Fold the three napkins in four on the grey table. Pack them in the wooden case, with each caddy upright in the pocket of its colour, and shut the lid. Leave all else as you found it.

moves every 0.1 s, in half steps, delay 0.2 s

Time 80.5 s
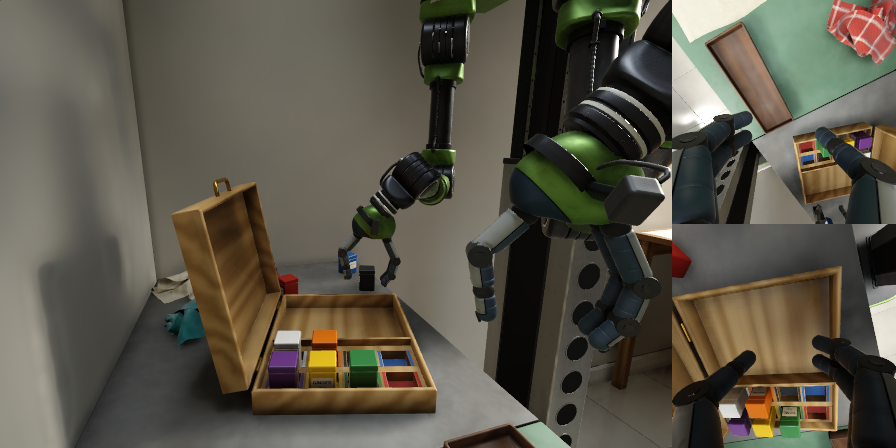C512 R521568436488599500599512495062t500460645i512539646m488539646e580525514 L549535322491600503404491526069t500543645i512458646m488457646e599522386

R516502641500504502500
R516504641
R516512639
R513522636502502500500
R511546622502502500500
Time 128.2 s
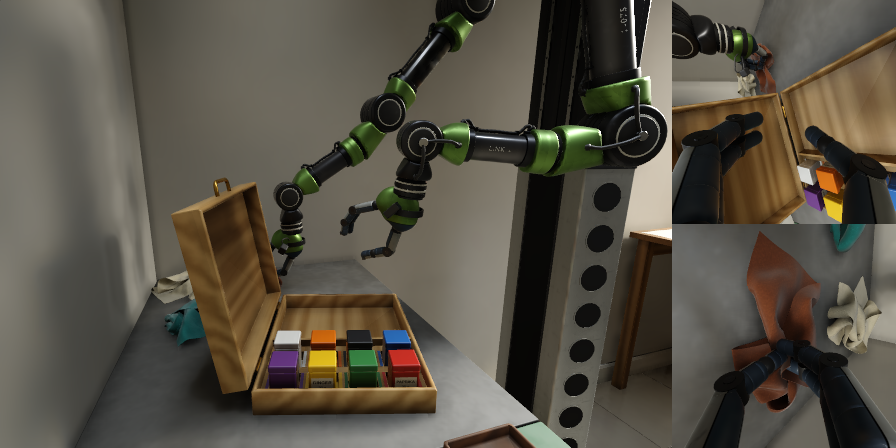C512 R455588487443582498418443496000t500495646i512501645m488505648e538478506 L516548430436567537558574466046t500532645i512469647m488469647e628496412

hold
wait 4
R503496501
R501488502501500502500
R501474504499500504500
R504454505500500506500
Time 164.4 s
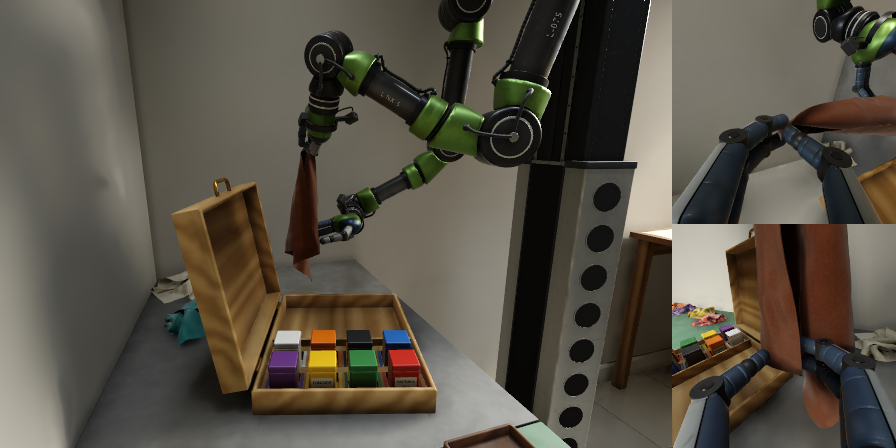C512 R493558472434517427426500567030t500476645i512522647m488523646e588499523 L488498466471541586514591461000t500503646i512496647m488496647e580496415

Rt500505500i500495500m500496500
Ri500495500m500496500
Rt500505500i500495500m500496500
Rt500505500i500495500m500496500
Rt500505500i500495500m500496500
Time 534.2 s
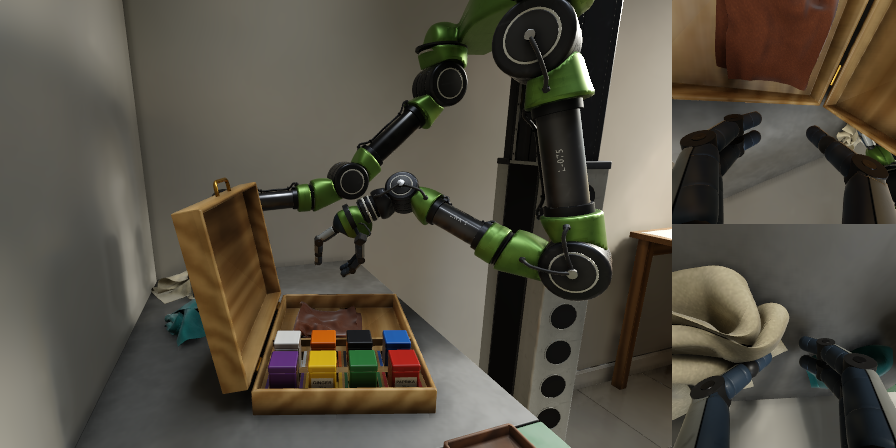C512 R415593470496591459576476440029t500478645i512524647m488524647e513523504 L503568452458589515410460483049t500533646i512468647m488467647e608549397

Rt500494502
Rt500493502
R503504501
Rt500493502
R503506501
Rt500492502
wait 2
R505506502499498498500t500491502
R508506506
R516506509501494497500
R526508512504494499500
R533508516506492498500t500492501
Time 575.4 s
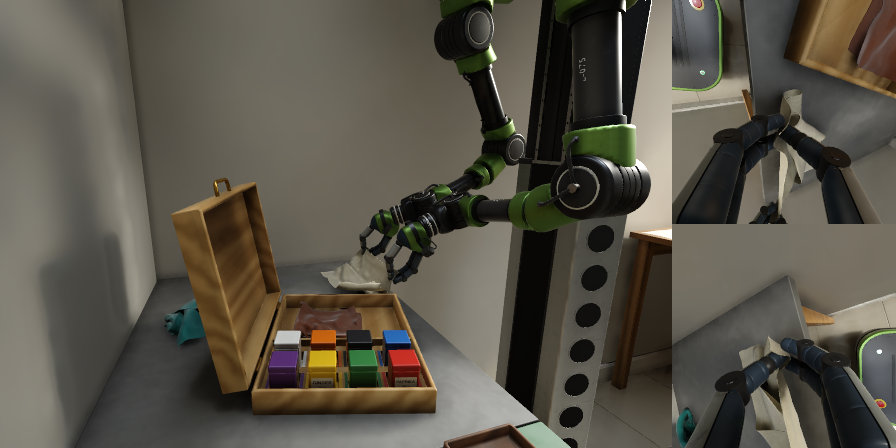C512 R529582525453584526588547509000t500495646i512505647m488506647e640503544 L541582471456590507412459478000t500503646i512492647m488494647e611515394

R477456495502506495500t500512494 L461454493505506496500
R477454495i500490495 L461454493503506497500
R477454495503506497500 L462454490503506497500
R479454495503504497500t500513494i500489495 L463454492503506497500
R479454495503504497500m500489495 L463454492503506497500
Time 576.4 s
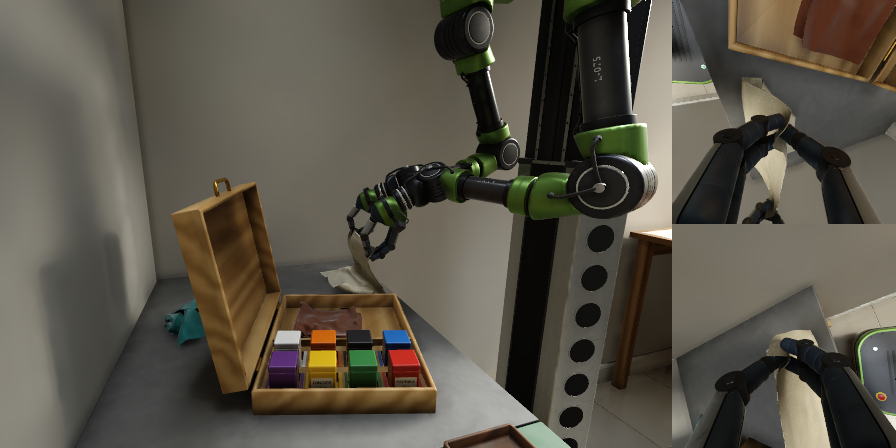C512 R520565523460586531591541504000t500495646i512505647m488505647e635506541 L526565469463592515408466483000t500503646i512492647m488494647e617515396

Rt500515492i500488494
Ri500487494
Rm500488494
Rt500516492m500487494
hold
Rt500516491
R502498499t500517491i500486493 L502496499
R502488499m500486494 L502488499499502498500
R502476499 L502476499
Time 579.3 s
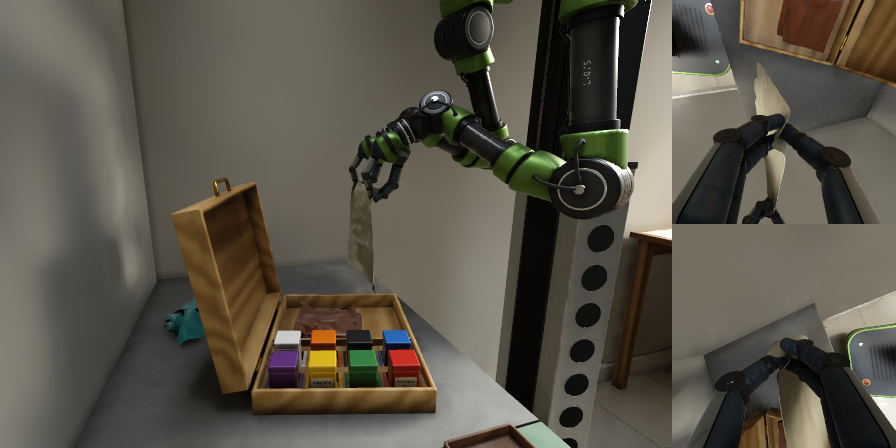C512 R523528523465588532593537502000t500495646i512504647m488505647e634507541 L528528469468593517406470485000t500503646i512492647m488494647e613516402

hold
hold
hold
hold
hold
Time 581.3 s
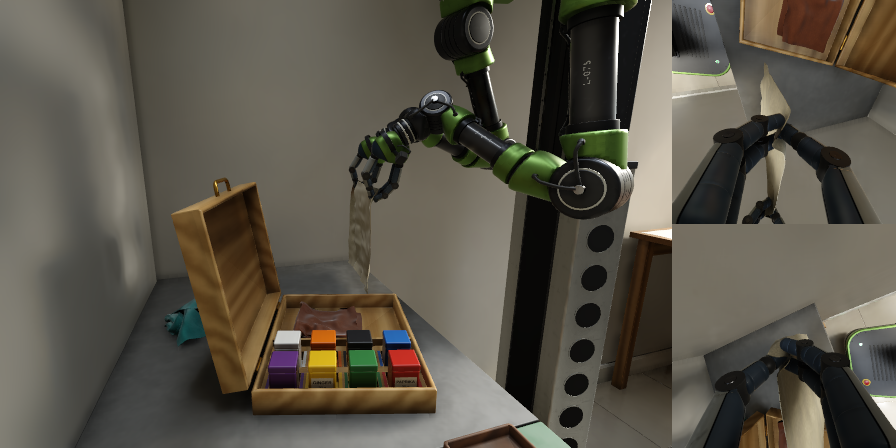C512 R522528523465588532593537502000t500495646i512504647m488505647e634507541 L528528469468593517406470485000t500503646i512492647m488494647e613516401

R475536496 L475538494
R469538496 L468538494
R464536496 L464536496
R462534494 L462534494
R460532495501500502500 L462532494501500502500
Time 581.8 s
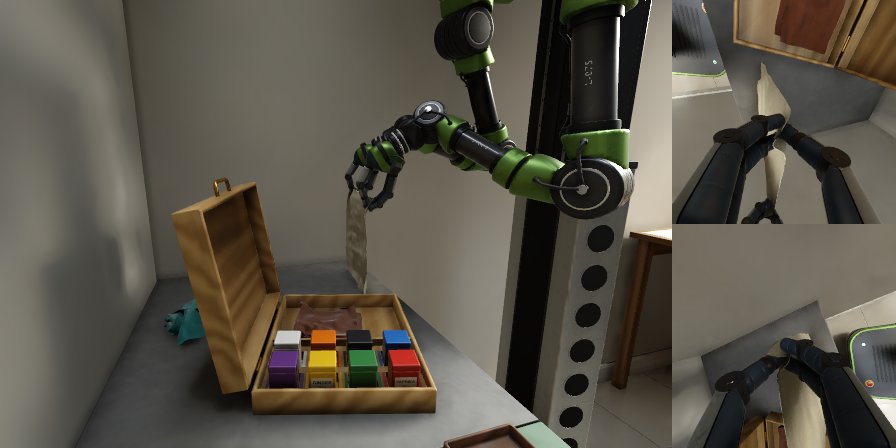C512 R519534523465588532593537502000t500495646i512504647m488505647e632508539 L524534468468593516406470484000t500503646i512492647m488494647e613516402

R460532495 L462532494
R460532495 L462532494499500504500
R462532494501498502500 L462530494
R460530495 L460530495
R460530495501498502500 L459530493
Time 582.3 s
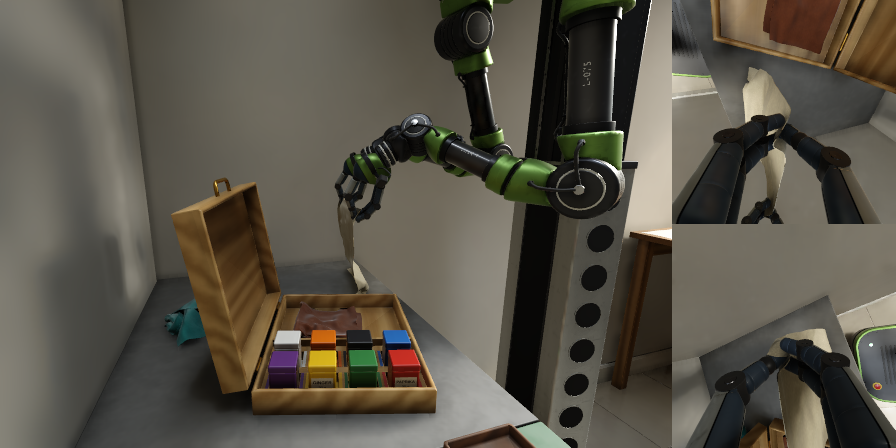C512 R512540522464588533593537502000t500495646i512504647m488505647e627511535 L517540468468593517406470484000t500503646i512492647m488494647e612517404

R460530495499500504500 L459530493499498503500
R460530495 L459530493
R460530495 L460530495499498504500
R460530495501498502500 L460530495
R460530495501498504500 L460530495
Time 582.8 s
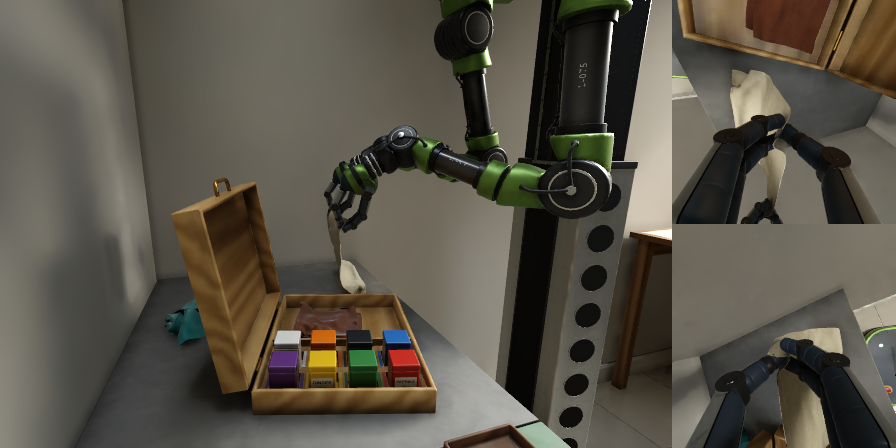C512 R503547521463587532592539502000t500495646i512504647m488505647e621513532 L508547467466593516407468484000t500503646i512492647m488494647e610517408

R460530495 L460528495501500504500
R460528495 L461530493499500504500
R460530495499500504500 L462530494499500504500
R460528495499498504500 L460530495499500504500
R460530495 L460528495
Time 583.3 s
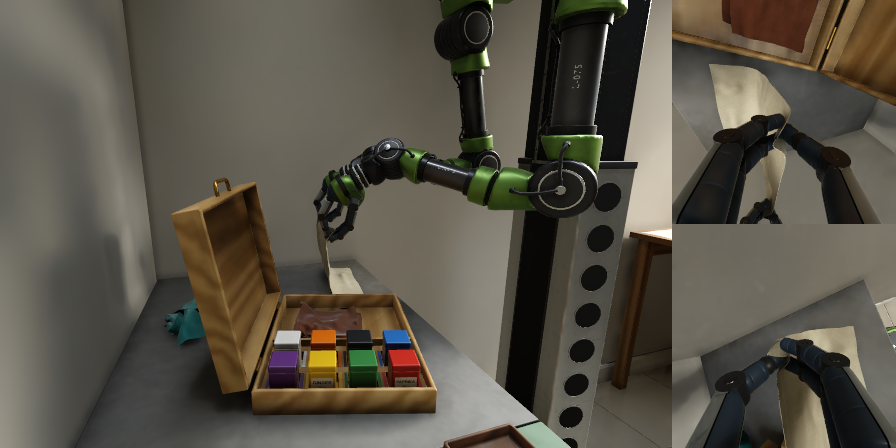C512 R495553521461586533592540503000t500495646i512504647m488505647e615515529 L500553466464592516407467484000t500503646i512492647m488494647e607517410

R460528495499498504500 L460528495499498504500
R462530494 L459528493
R460528495499498504500 L459530493499498504500
R462528494501498504500 L462528494499500504500
R466524495 L466524495
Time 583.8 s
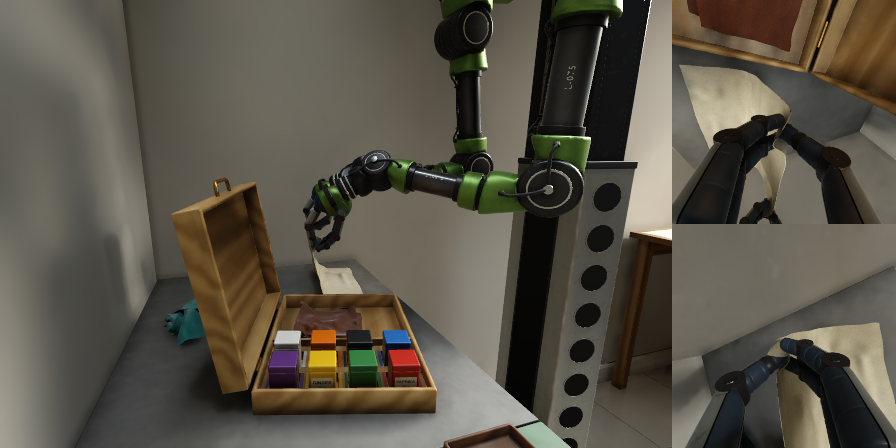C512 R486559520459585532591542504000t500495646i512504647m488505647e608516527 L492559465462591515408464483000t500503646i512492647m488494647e602518413

R473518497501500504500 L475518496499500504500
R484512497 L484512497
hold
hold
hold
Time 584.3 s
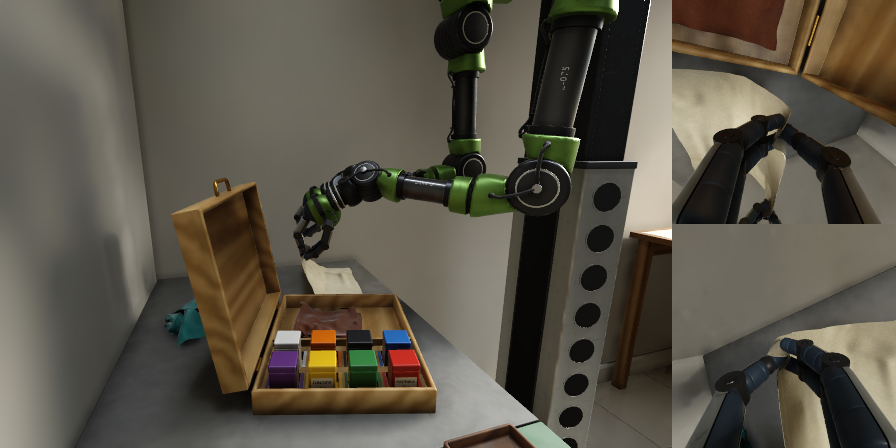C512 R480564519457584532590544505000t500495646i512504647m488505647e602517525 L485564464460590515409462483000t500503646i512492647m488494647e598517416

hold
hold
hold
R503498501 L504498499
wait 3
L502498499
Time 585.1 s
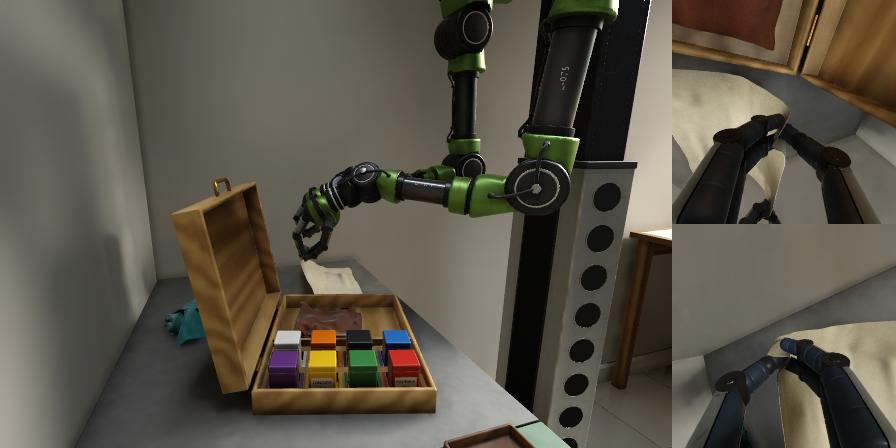C512 R479564519457584532590544505000t500495646i512504647m488505647e602517525 L485564464459590515409462483000t500503646i512492647m488494647e598517416

R502498499
L502498499
hold
R508502499 L508502499
R517506500 L517506500501500502500
R528512501499498503500 L530512500
R537516502499498504500 L539516501499498504500
R543520502500498506500 L544520504500498506500
R546522503500498506500 L546522503500498506500
R546522503500498506500 L546522503501498508500
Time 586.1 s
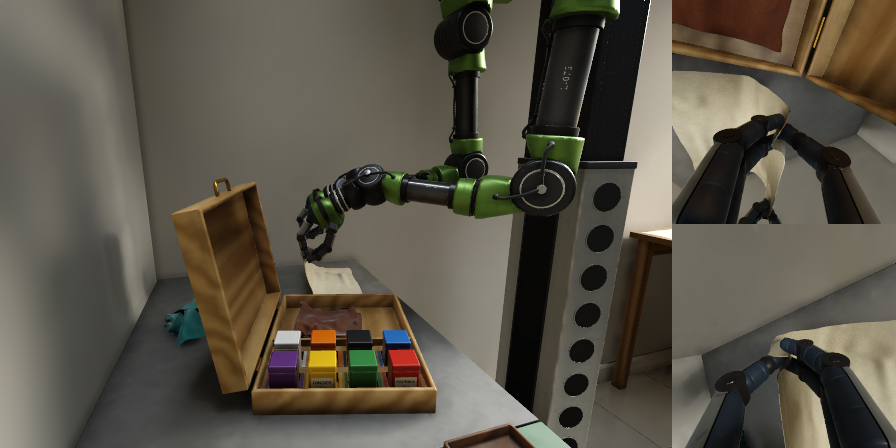C512 R482566519456584532589545505000t500496646i512504647m488505647e605517526 L488566464459590515409461483000t500503646i512492647m488494647e601518414

R546524503501498508500 L548522504501498508500
R544524504501498508500 L546522505499498509500
R544524504501498510500 L546522505499500509500
R544524505501496508500 L546524505499500509500
R544524505501496510500 L546526505499498509500
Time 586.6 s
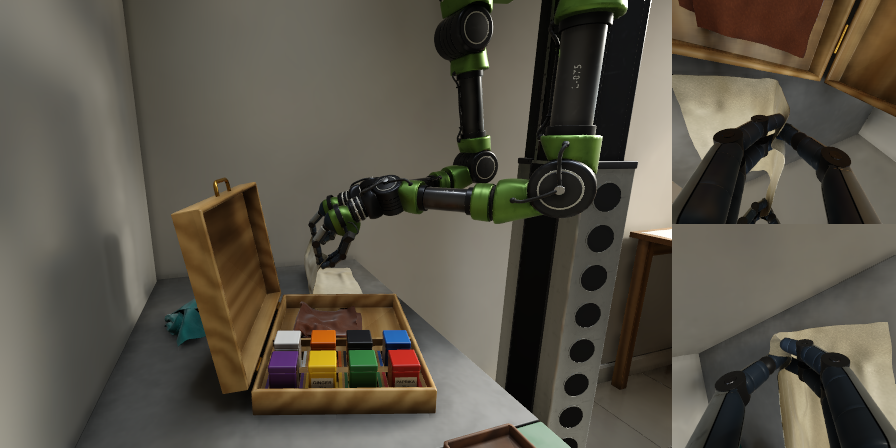C512 R491570519451582532587549506000t500496646i512504647m488505647e614515529 L497570465454588514412456481000t500503646i512492647m488494647e607517410

R544528504501496508500 L544528505499498509500
R540530505501498508500 L542530504499498509500
R537532504501498508500 L539532503499498509500
R536534504501498508500 L537534504501498508500
R536536504501498508500 L537536504501498508500
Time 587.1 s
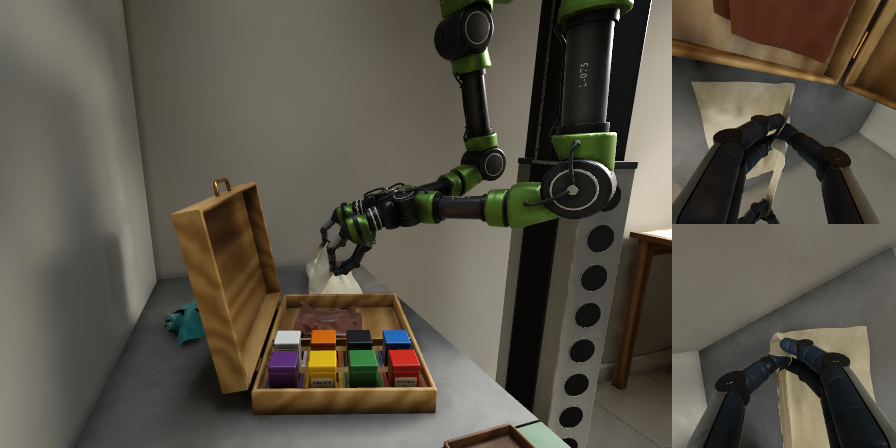C512 R499575520446578531584554509000t500496646i512504647m488505647e621513532 L505575466448585513415451481000t500503646i512492647m488494647e611517406

R533538503501496508500 L535538502500498506500
R532538501501496508500 L533540503498500507500
R530540502501498508500 L531540504498500507500
R530540502500498506500 L531540504498500507500
R529540503500498506500 L529540503500498506500
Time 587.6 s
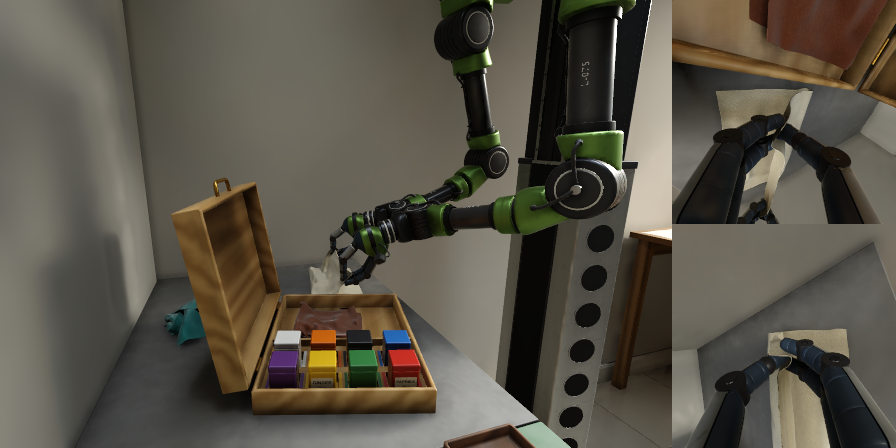C512 R505582521441575531580559510000t500496646i512504647m488505647e624512534 L512582467444582512418447480000t500503646i512492647m488494647e612517403

R524536502 L524534502
R518528502 L520528501
R511518502501500502500 L513518502501500502500
hold
hold
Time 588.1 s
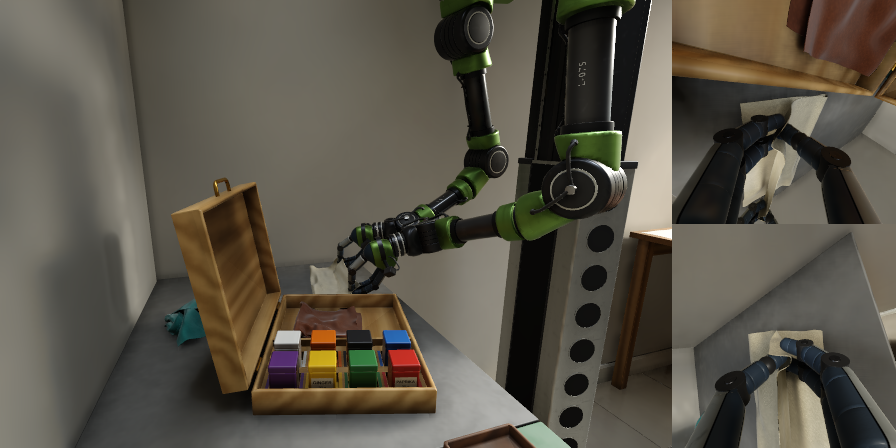C512 R510589521438573530578561511000t500496646i512504647m488505647e624512536 L516589467441580511420443480000t500503646i512492647m488494647e611517403

R502500499
hold
hold
R504498501 L501498497498500501500
R509498501501500502500 Lt500483491
R509496501t500511493i500491495m500492495 L502496499t500490493i500510495m500509495
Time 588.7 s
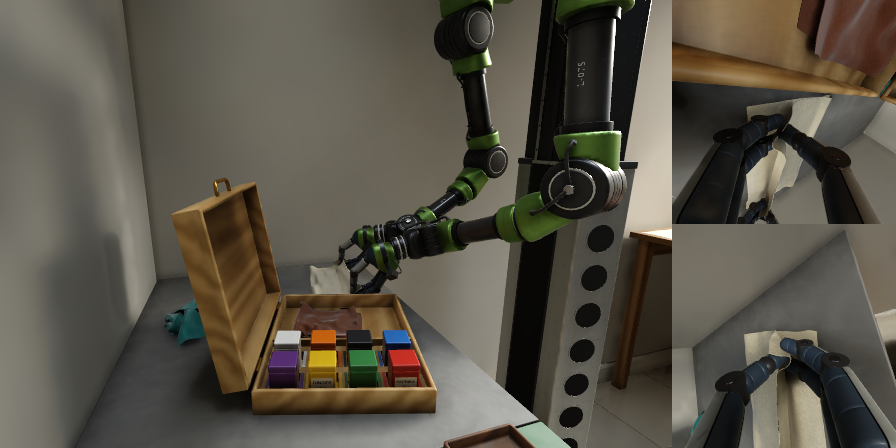C512 R511591521438572530578562511000t500496646i512504647m488505647e623512536 L517591467440579511420443480000t500503646i512492647m488494647e611517403

R509494501t500503497i500497498m500497498 L504494499t500498497i500505498m500504498
R506492500t500489499i500510499m500510499 L504492501t500513500i500493500m500491500
R507492502t500495500i500504499m500503500 L506492500t500506500i500499500m500497500
R513492502t500487501i500513500m500512501 L513492502t500515501i500489500m500488501
R520492501t500495501i500506501m500505501 L520492501t500505500i500496500m500496500
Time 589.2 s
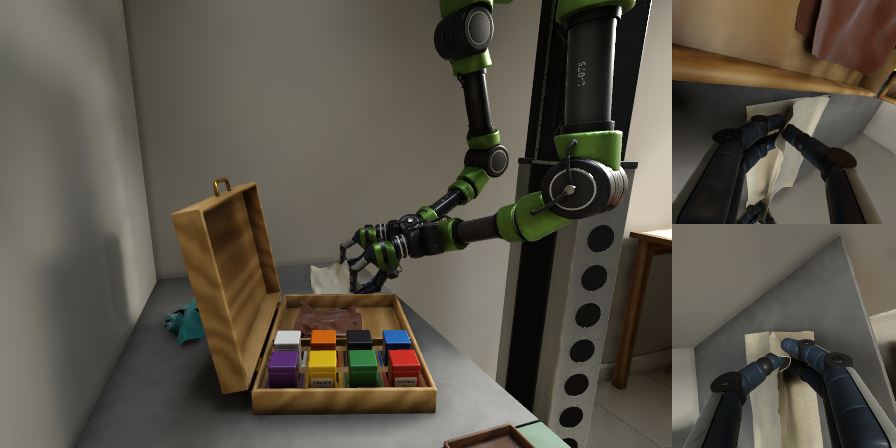C512 R512590522437572530577562512000t500494645i512505646m488506646e624512537 L518590467440579511421443480000t500506645i512493647m488493646e611517403

R526492501t500488500i500512500m500512500 L527492503t500511500i500489500m500489500
R529492503t500497500i500503500m500504500 L529492503t500502500i500497500m500497500
R529492504t500492500i500508500m500508500 L530492502t500508500i500492500m500492500
R529492504t500497500i500504500m500504500 L530492502t500503500i500496500m500496500
R529490503t500495500i500506500m500506500 L529490503t500506500i500494500m500494500
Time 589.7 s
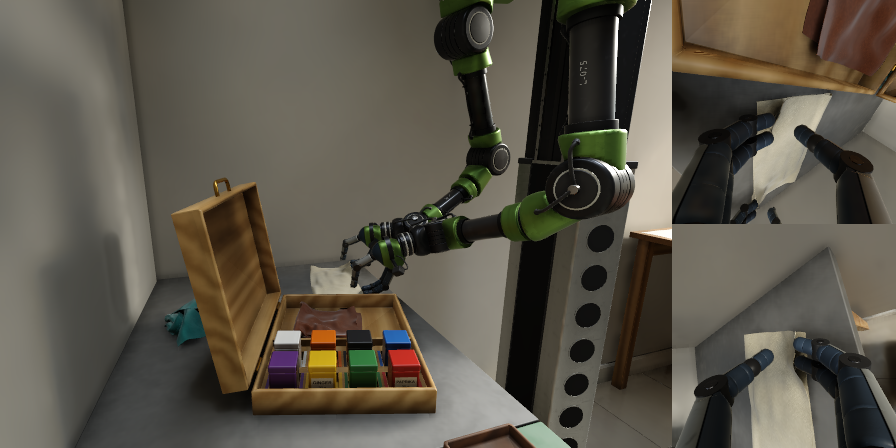C512 R516589522437572530577562512022t500480645i512519646m488519647e627510539 L522589468440579511421442480021t500520646i512482647m488482647e612516401

R529488503t500497500 L529488503t500503500
R527486503t500497500i500503500m500503500 L527486503t500503500i500497500m500497500
R524484502t500497500i500503500m500503500 L526484501t500503500i500497500m500497500
R522480501499500498500 L522482503499500498500
R520478501498500494500t500497500i500502500m500502500 L520478501500502494500t500502500i500497500m500497500
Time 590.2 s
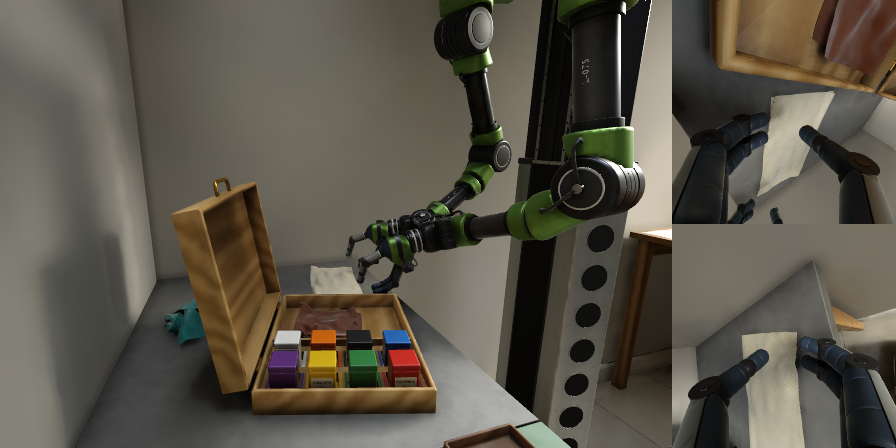C512 R521586523437572530577562512034t500474646i512525647m488525647e630508544 L527586468440579511421442480034t500526646i512475647m488475647e612516397

R517474500499502492500t500498500 L516474503
R515472501499502492500t500498500i500502500m500502500 L515474501501502491500t500502500i500498500m500498500
R513472500500502494500 L513472500502502493500
R511472500500502494500t500498500i500502500m500502500 L511472500502502493500t500502500i500498500m500498500
R508472499500502494500t500499500 L509470501502502493500
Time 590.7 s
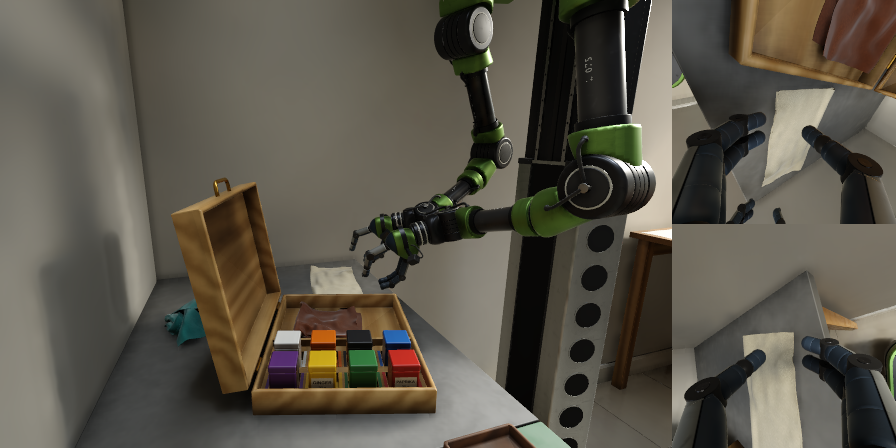C512 R525582523441574530580559511040t500471646i512528647m488528647e633506548 L531582468443581511418445481040t500529646i512472647m488472647e613515394

R507470502500502494500t500498500i500502500m500502500 L506470500t500502500
R504470501500502494500t500499500 L504470501500500494500
R504470501t500499500 L504470499500500494500i500499500m500499500
R502474499501502496500 L503474501
R502478499 L502480499501502496500
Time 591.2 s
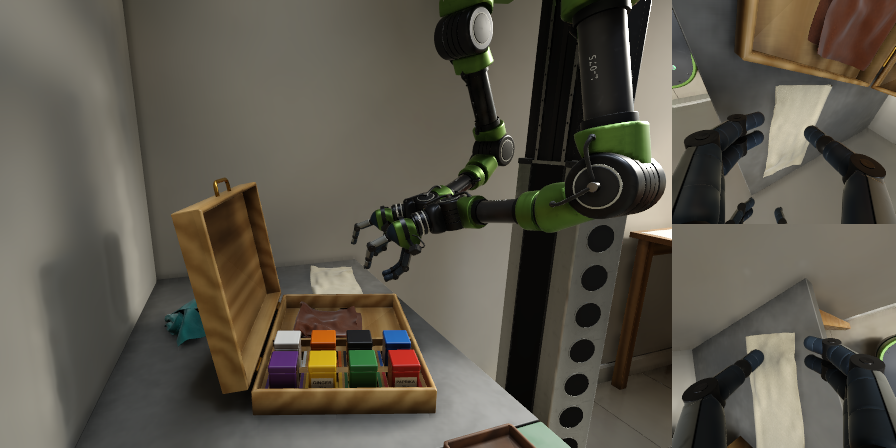C512 R526577523444577531582556509044t500469646i512530647m488530647e635504550 L532577468447584512416449481044t500531646i512471647m488470647e614515392

L500486500
hold
hold
hold
hold
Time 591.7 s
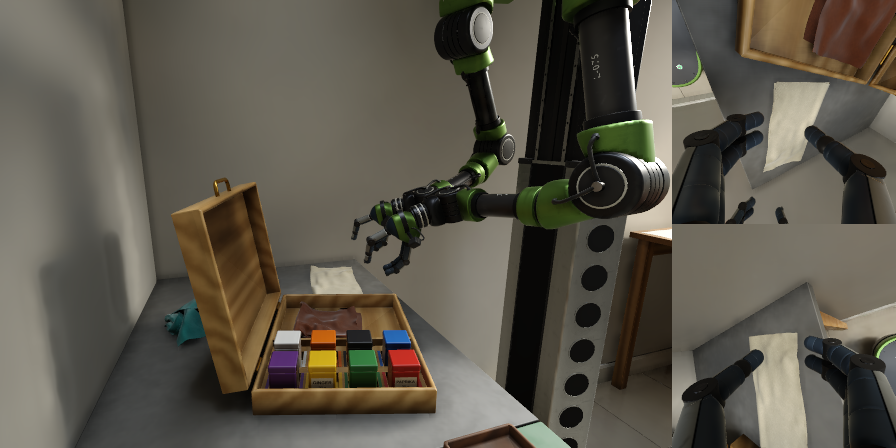C512 R527573523446578531583555509044t500469646i512530647m488530647e636503551 L532573469449585513415451482045t500531646i512470647m488470647e615514391

R499498498494506500500t500499500i500501500m500501500 L488488496501510510500t500501500i500499500m500499500
R497498497488512502500t500498500i500502500m500502500 L474474492502522518500i500498500m500498500
R494498496480520503500 L461466491501532525500
R493498492473524503500 L455464493499538526500t500502500
R492496488469528503500 L450468497497540527500
R491496486467530501500t500499500i500501500m500501500 L445474501494540524500i500499500m500499500
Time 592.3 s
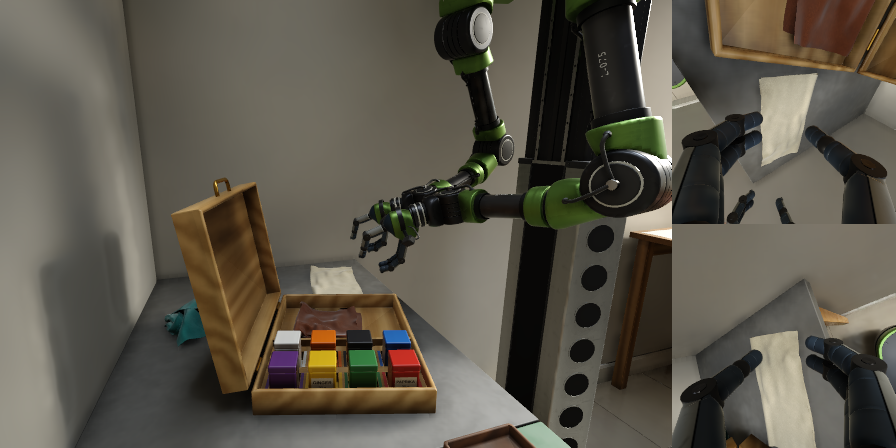C512 R526573523447579529583556500047t500467646i512532647m488532647e636503551 L528570468443580519418444491047t500532646i512469647m488468647e618513389

R490496484465532502500 L443480508492540520500
R491498482465532502500t500498500i500502500m500502500 L441486515489540517500t500501500i500498500m500498500
R491498480465534502500 L443490518488540513500
R489498476464534500500 L444494522485540512500t500502500
R489498474464534500500t500499500i500501500 L449498523484540508500
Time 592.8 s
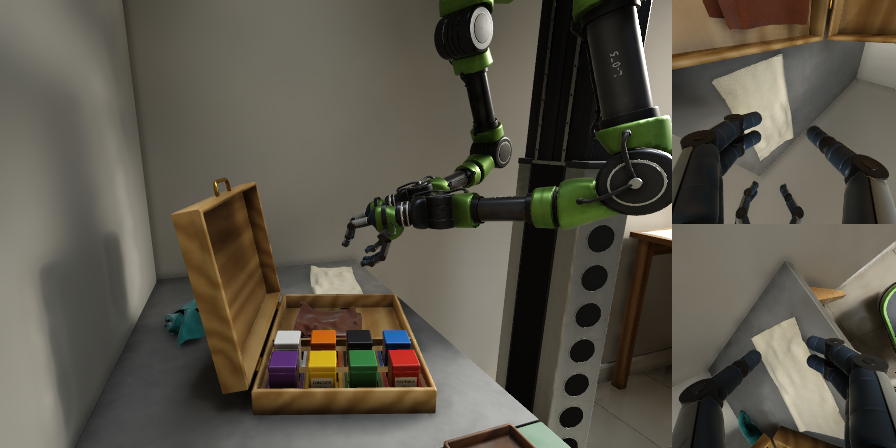C512 R524573520450584521579554470050t500466646i512533647m488533647e633505549 L517565470439573531427433515050t500534646i512467647m488467647e625513392

R489498474466534499500t500499500i500501500m500501500 L449502524481540507500i500498500m500499500
R491498474466534499500 L451506524480540503500
R490498472466534499500t500498500i500502500m500502500 L452512526478540499500t500501500m500498500
R489500470465534498500 L454516527477540495500
R489502468467534497500i500502500m500502500 L459520527475540494500t500502500i500499500m500498500
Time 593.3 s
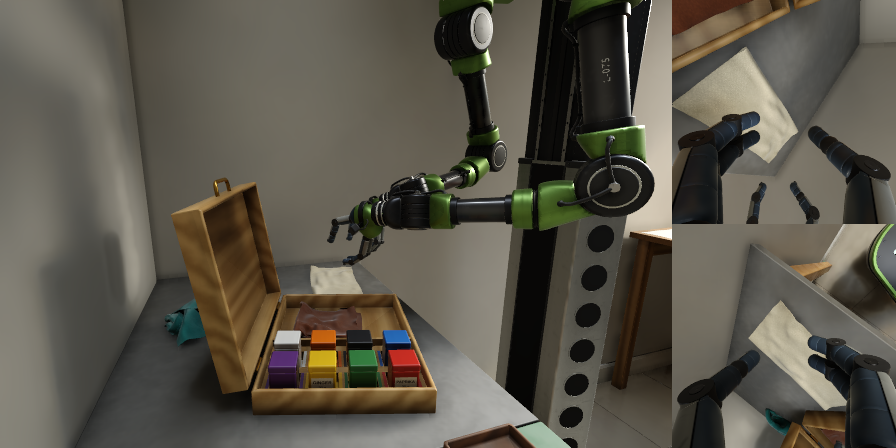C512 R522573515454588511568544442052t500465646i512534647m488534647e628508547 L507565475445574538438433541053t500535646i512465647m488466647e621515402

R490506465469532496500 L463520526474540492500
R490508461471530496500t500499500m500502500 L467522527473540490500i500498500m500498500
R492510458472528493500i500501500m500501500 L473522525473540489500t500501500m500499500
R491512457474528492500t500498500i500502500m500501500 L477520525474540486500t500501500m500499500
R492514458476528492500m500501500 L481520524473538484500t500501500m500499500
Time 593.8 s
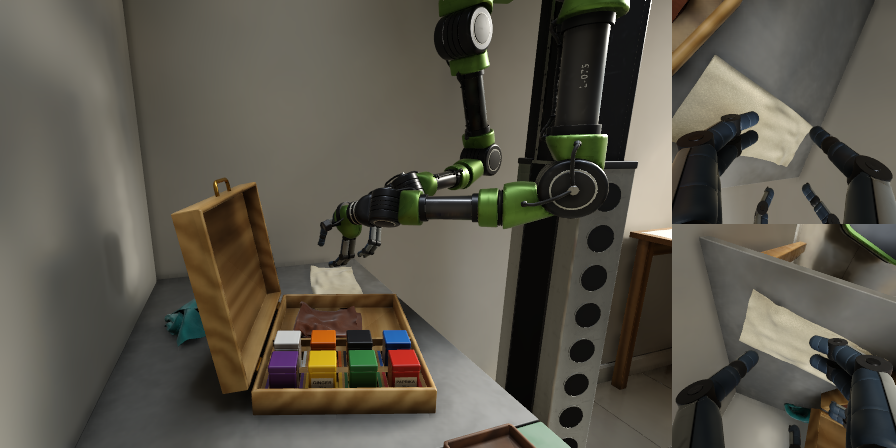C512 R520574508457590502554528420056t500463646i512536646m488536647e623511543 L499569480459583538450445567056t500537646i512464647m488464647e609517410

R490514461476528492500m500502500 L483522523472536482500t500502500i500498500m500498500
R489514464478528491500t500499500 L485524522471536483500
R490514465480528490500t500499500i500501500 L487524522470534481500
R489516470481528490500 L487524522471534478500
R490516472483528489500t500498500i500502500m500501500 L488524521470532477500t500501500i500499500m500499500
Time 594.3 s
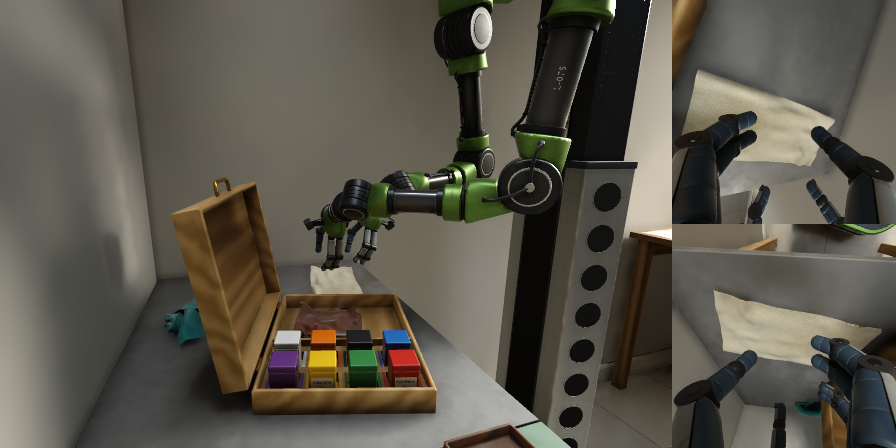C512 R518577500461592495538511408059t500461645i512537646m488538647e616514538 L496575485477593530465463586060t500539646i512462647m488462647e594517417

R491518474486526490500 L490524519470530475500
R489518476488526490500i500502500m500502500 L492524518471528472500t500502500i500498500m500498500
R491518480490524489500 L492524518470526470500
R491516482490522489500t500499500m500502500 L493520515472524470500m500498500
R495512485493516492500i500501500 L494516513475520473500
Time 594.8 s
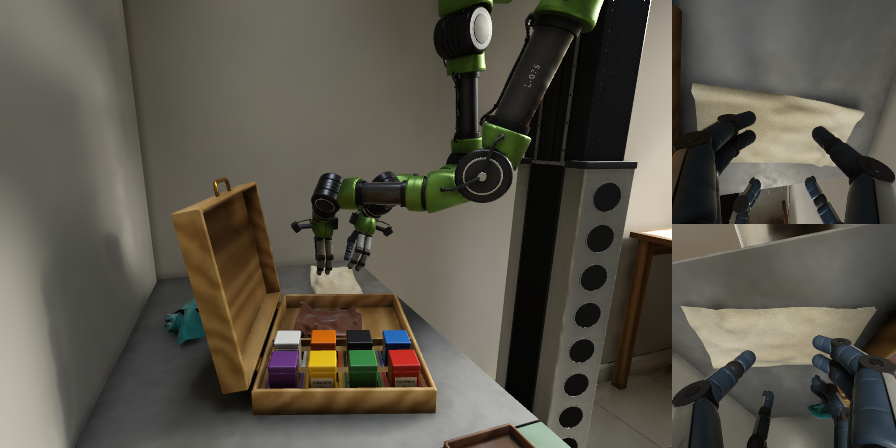C512 R515580495466594492521499402062t500460645i512539646m488539647e609516533 L494580489497599513480486597062t500540646i512461647m488461647e577513425

R496508489495512493500 L497510510481514477500
L499504504488508485500
R501502496 L503500501
hold
hold
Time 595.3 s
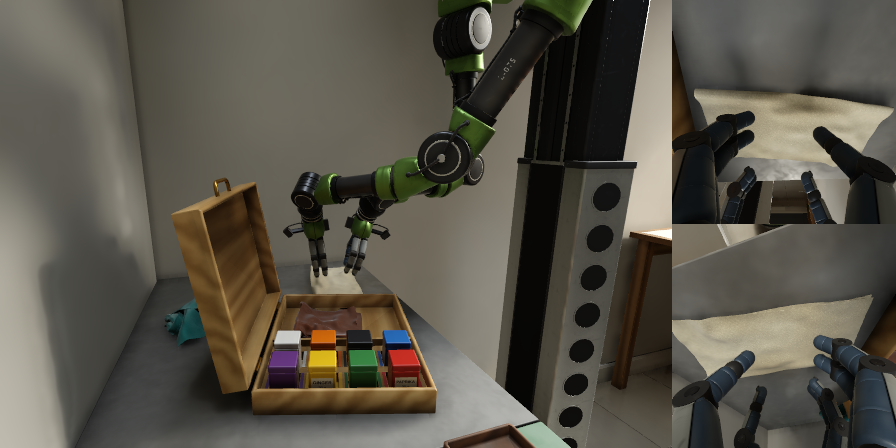C512 R514583493470595491511494401064t500459645i512540646m488540647e604517529 L493583491513599499490503599064t500541645i512460647m488460647e562505434

hold
hold
R502506499 L502506499
R502512499 L502512499
R501524497 L504522499
R501532497 L504530499500502500500
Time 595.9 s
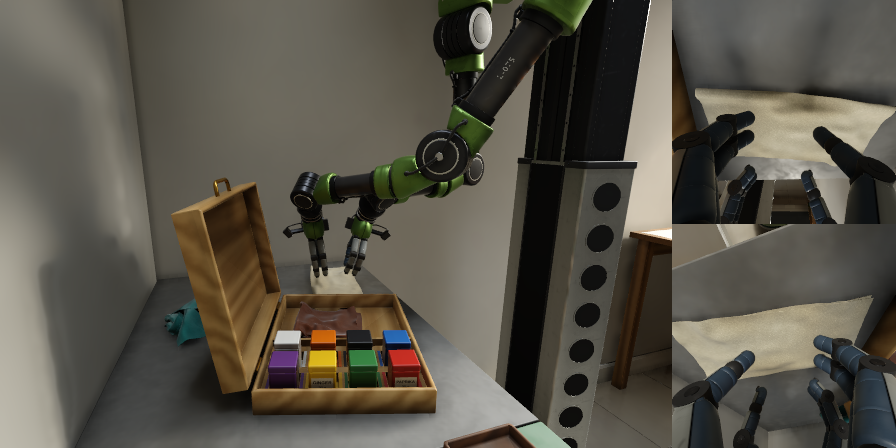C512 R514583493470595491511494401064t500459645i512540646m488540647e603517529 L493583491514599498490503599064t500541645i512460647m488460647e561504435

R503538497 L506536498
R503538497 L506538498
R503534497 L504534499500500500500
R501528497 L504526499
L503516497
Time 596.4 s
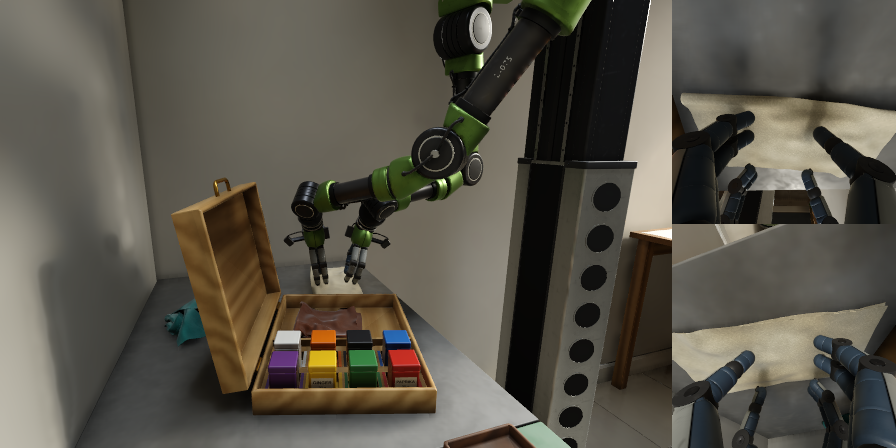C512 R514590492470595491511494401064t500459645i512540646m488540647e602517528 L494590490514599498491503600064t500541645i512460647m488460647e559503436

R502508499 L503508497
hold
hold
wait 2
R502500499 L502502499
R501502497 L504504499
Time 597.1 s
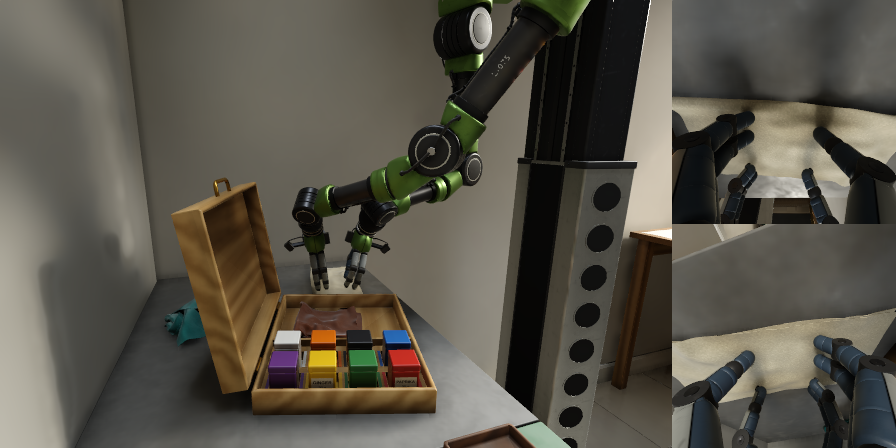C512 R514593492470595491511494401064t500459645i512540646m488540647e602517528 L494593490514599498491503600064t500541645i512460647m488460647e558502437

R501504497 L504506499
R499504498 L504508499
R499504498t500504500i500497500m500497500 L502508499t500495500i500504500m500504500
R500504500t500502500i500498500m500498500 L502508499t500490499i500507499m500507499
R500506500t500505500i500496500m500496500 L504510499t500487498i500510499m500510499
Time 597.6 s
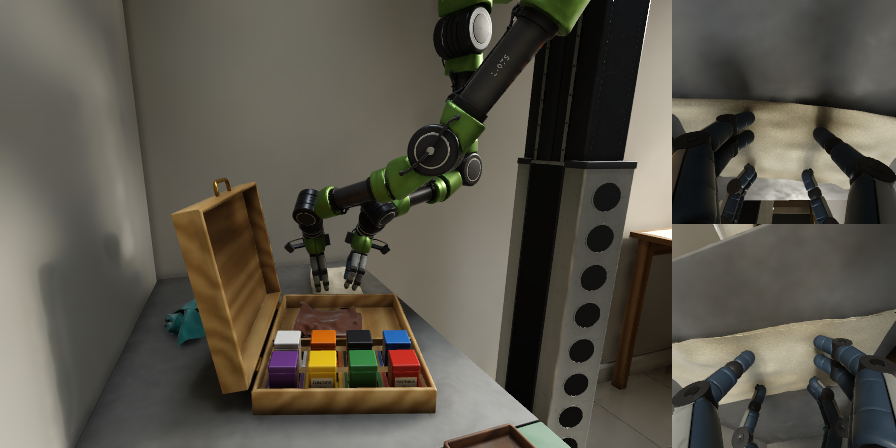C512 R514593492470595491511494401064t500459645i512540646m488540647e601517527 L494594490514599498491503600064t500541645i512460647m488460647e557502437

Rt500501500i500499500m500499500 L506508498
R501504497 Lt500494500i500506500m500505500
L506504498i500505500m500503500
Rt500505500i500497500m500496500 Lt500502501i500502501m500501500
Rt500510499i500493499m500493499 Lt500506501i500497501m500496501
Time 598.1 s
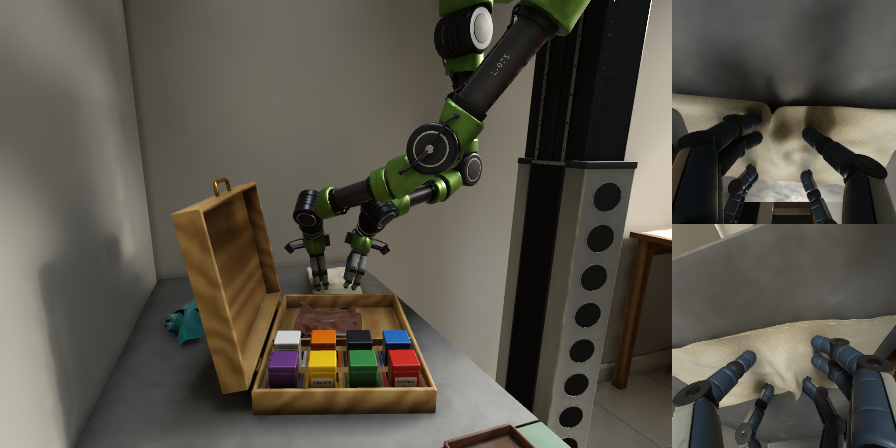C512 R514594492470595492511495401060t500460645i512537646m488537647e601517527 L494594490514599498491503600042t500528644i512469646m488470646e556501438

Rt500514498i500490499m500490499 Lt500509501i500494501m500494501
Ri500491499m500492499 Lt500509501i500494501
Rt500506500 Lt500508501i500493501
Ri500495500m500496500 Lt500507501i500494501m500498500
R501502502m500498500 Lt500506501
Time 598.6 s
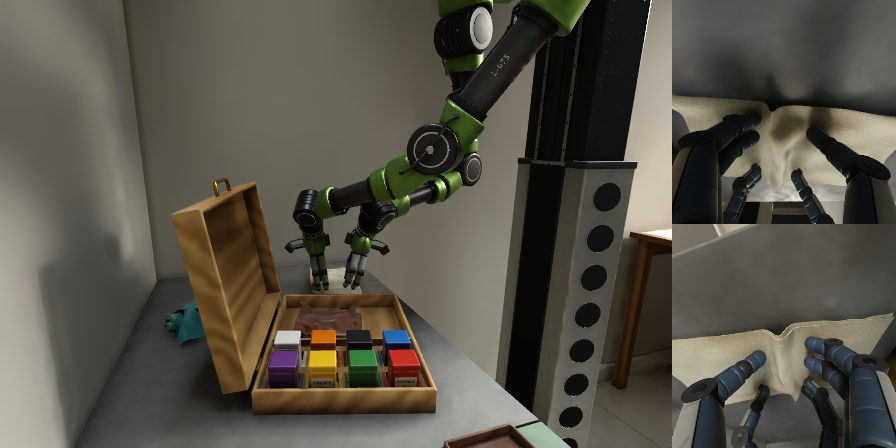C512 R514594492470595491511494401041t500472644i512531646m488529646e601517527 L494594490514599498491503600050t500533645i512467646m488466647e557501437

R501504502t500500501i500497501 Lt500505501i500496501
Rt500499501
Ri500499501m500500501 L503504497
L503506497
Lt500499500i500501500m500502500
Rt500497501i500501501m500502500 L504506499t500494499i500505499m500505499
Rt500494501i500504501m500505500 Lt500487498i500510499m500510499
Rt500491501i500507501m500507500 L504504499t500482497i500514498m500513498
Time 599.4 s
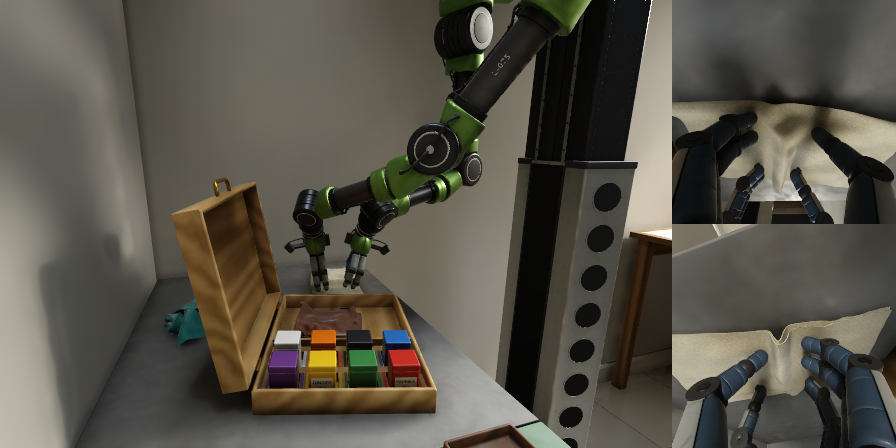C512 R514594492470595491511494401036t500474645i512527646m488526647e601517527 L494594490514599498491503600058t500539646i512463647m488464647e557501437

Rt500491501m500506500
R503504501t500490501i500508501 L504504499t500493499
Rt500491501i500507501 Li500504500m500504500
Rt500491501 Lt500514503i500489503m500488502
R502500499i500505500 L502498499i500486503
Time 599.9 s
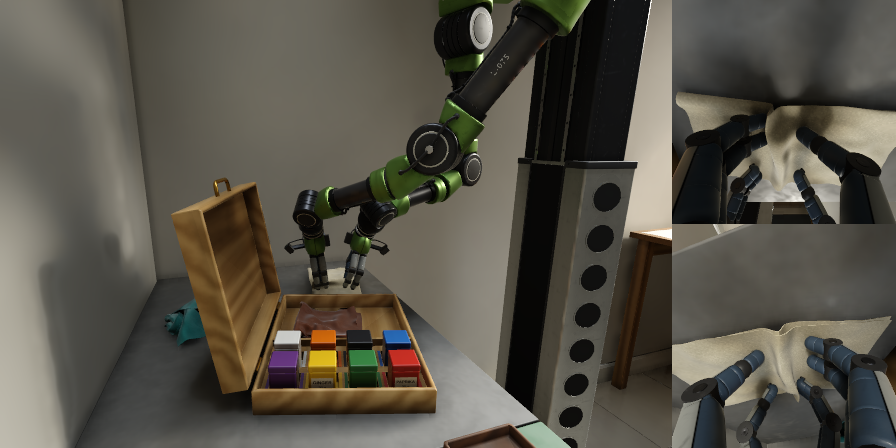C512 R514594492470595491511494401046t500469645i512531646m488533647e601517527 L494594490514599498491503600027t500521643i512476644m488478645e556501438

Rt500493501i500503500 Lt500513502i500484503m500489501
R500500500i500501500 Lt500509501i500487501
Rt500496500i500498500 Lt500506501
Rt500498500i500497500 Li500494500
Rt500497500i500499500 Li500497500
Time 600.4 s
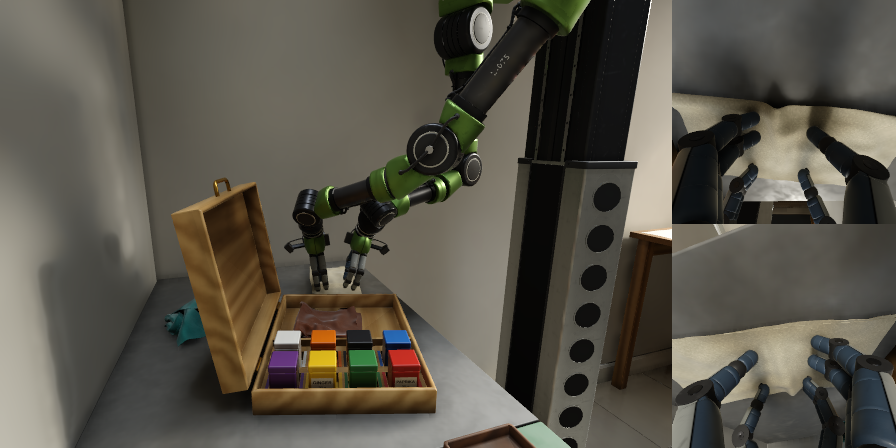C512 R514593492470595491511494401056t500462646i512537647m488533647e601517527 L494594490514599498491503600052t500535645i512464647m488467647e557501437

Rt500505499i500497499m500496499 Li500499500
Rt500511499i500493499m500492499 Li500501500
Rt500516497i500490498m500489498 L504504499i500503500
R502502499i500491499m500491499 L504506499i500504500
Rt500507499 Lt500502500i500505500
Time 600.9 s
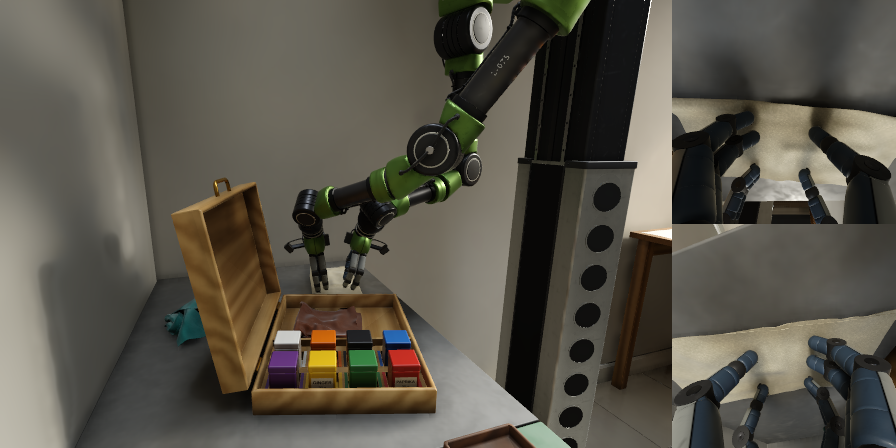C512 R514594492470595491511494401050t500465645i512533646m488530646e601517527 L494594490514599498491503600056t500536646i512460647m488466647e557501437

R499504498t500502501 Li500505500
R499504498t500499502i500499501m500500501 Li500505500
Rt500494501i500504501m500505501
Rt500491501i500508501m500510501 L504504501t500501500i500504500
Rt500490501i500509501m500511501
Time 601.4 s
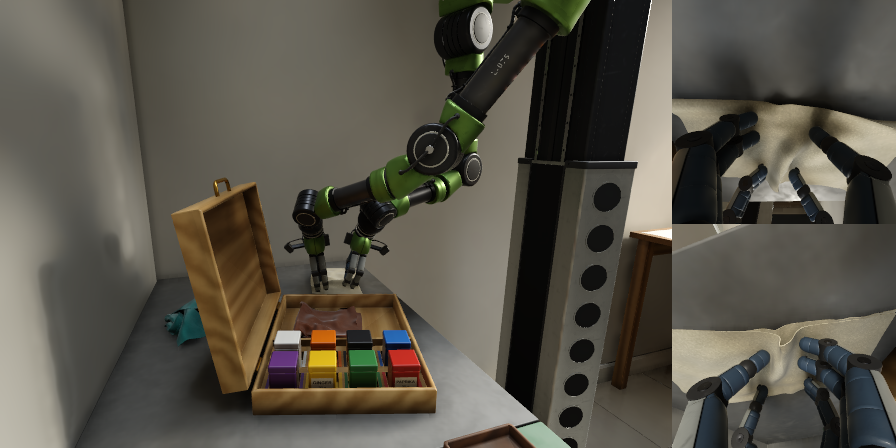C512 R513594492470595491511494401030t500476644i512525645m488522645e601517527 L494594490514599498491503600054t500536645i512464647m488466647e556501437

Rt500490502i500510502 Li500503500
Rt500491501i500508501 L504506499
Rt500491501 Lt500501500
Rt500494501i500503501m500499500 Li500503500m500501500
Rt500502500i500498500m500498500 Lt500497500m500503500
